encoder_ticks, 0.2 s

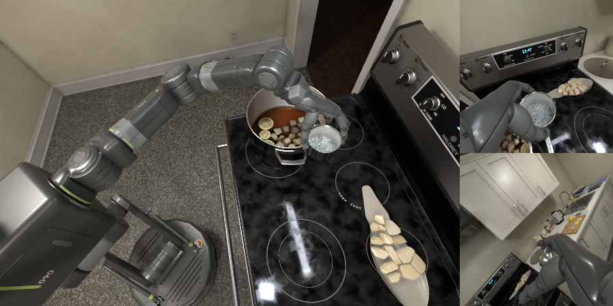R joints 93 60 -32 142 -108 73 -44, 326 -104 472, 34 93 -17, 94 -34 5, 96, tips 15 -12 123, 21 106 124, 4 106 125, -13 107 122, -28 104 102. L joints 101 91 -75 82 85 -69 44, 444 613 253, 32 -34 -88, -72 -69 0, 69, tips 15 -7 125, 21 -91 125, 4 -91 125, -12 -86 122, -27 -85 110. Torso joints 323. Camera 498 276 780, -38 31 -87, 79 60 -14
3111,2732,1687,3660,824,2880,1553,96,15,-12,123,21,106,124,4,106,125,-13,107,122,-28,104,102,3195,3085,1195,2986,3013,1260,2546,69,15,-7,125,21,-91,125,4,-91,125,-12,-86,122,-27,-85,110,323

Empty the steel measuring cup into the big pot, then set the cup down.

3111,2733,1687,3660,824,2879,1552,96,15,-12,123,21,106,124,4,106,125,-13,107,122,-28,104,102,3202,3117,1221,2935,3035,1235,2465,54,15,-26,123,20,-77,126,4,-84,125,-12,-86,122,-27,-88,109,323
